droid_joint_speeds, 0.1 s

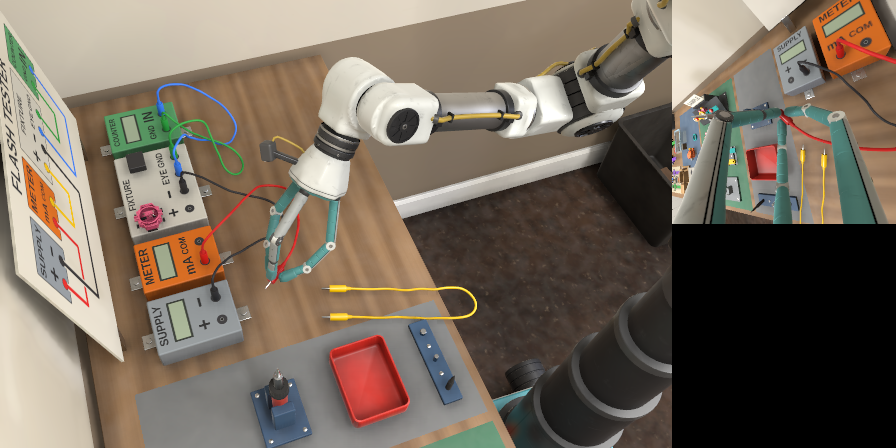R joints -13 21 6 124 41 -76 149, 478 -270 131, 51 37 -78, -59 -50 -63, 9, tips 0 -12 198, 9 2 198, -12 3 198. Torso joints 526. Base. Camera 577 194 981, -21 -51 -84, -95 31 5

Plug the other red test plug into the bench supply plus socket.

[0.13, -0.78, -0.13, -0.39, -1.03, 0.59, 0.51, 1.00, 0.000, 0.000, 0.000, 0.000, 0.000, 0.000, 0.000, 0.000, 0.000, 0.000, 0.000, 0.000, 0.00]
